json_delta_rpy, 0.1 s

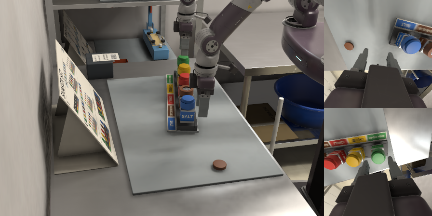R 521 -201 155, 1 1 -100, -4 -100 -1, 56. L 520 249 141, 1 -1 -100, -6 -100 1, 56. Base. Camera 751 1356 796, -8 -86 -51, -100 8 2

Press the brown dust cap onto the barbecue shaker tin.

{"left": {"position": {"x": -7.4, "y": 24.0, "z": -10.8}, "rotation": {"roll": 0.1, "pitch": -0.1, "yaw": -0.4}}}
